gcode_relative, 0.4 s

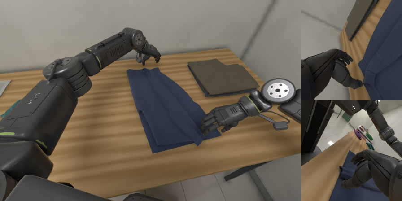R 401 -141 882, -7 16 -99, -40 90 17, 60, tips 13 3 104, 18 76 105, 4 76 105, -11 76 102, -23 77 91. L 736 170 882, 28 20 -94, -58 81 0, 60, tips 13 -3 104, 18 -75 105, 4 -75 105, -11 -76 102, -23 -77 91. Base. Head 14 50. Camera 129 18 1316, 62 16 -77, 24 -97 0

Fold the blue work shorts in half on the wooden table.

T1 G91 G1 X7.1 Y25.6 Z0.4 A-3.5 B-1.7 C2.0 S80.0
T1 M100 (thumb) -0.1 -14.1 -1.2
T1 M100 (index) -0.2 11.0 -0.3
T1 M100 (middle) -0.1 13.2 0.4
T1 M100 (ring) -0.7 12.2 0.1
T1 M100 (little) 0.7 6.3 -2.5
T2 G91 G1 X-14.0 Y-1.9 Z-0.5 A-3.8 B-1.4 C1.1 S80.3
T2 M100 (thumb) 0.0 13.9 -1.0
T2 M100 (index) 0.1 -10.6 0.0
T2 M100 (middle) 0.3 -13.5 0.9
T2 M100 (ring) -0.3 -12.3 -0.2
T2 M100 (little) 0.1 -9.4 -4.6
